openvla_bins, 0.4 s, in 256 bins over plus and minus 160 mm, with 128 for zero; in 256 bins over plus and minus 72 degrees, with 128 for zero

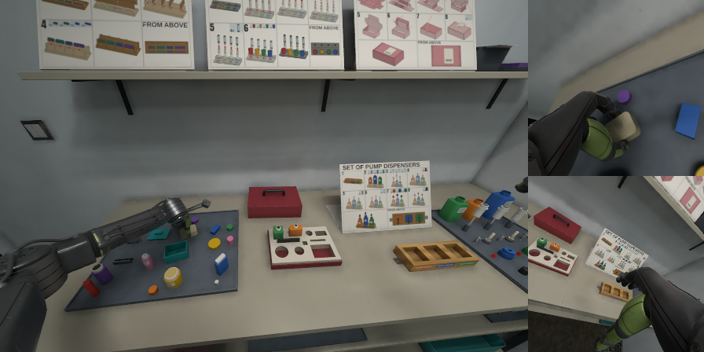R 383 43 209, 0 87 50, 17 -49 85, 96, tips 15 -12 123, 21 106 124, 4 106 125, -13 107 122, -28 104 102. L -322 227 746, 0 86 51, 48 44 -76, 39, tips 15 -20 124, 24 -74 125, 6 -74 125, -10 -40 61, -21 -40 55. Base. Head 10 30. Camera 606, 0 -86 -51

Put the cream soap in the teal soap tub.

128 128 128 128 128 128 255 128 128 128 128 128 128 128 128 128 128 128 128 128 128 128 128 110 106 128 130 129 64 128 128 128 128 128 128 128 128 128 128 127 126 128 128 126 128 128 128 128 128
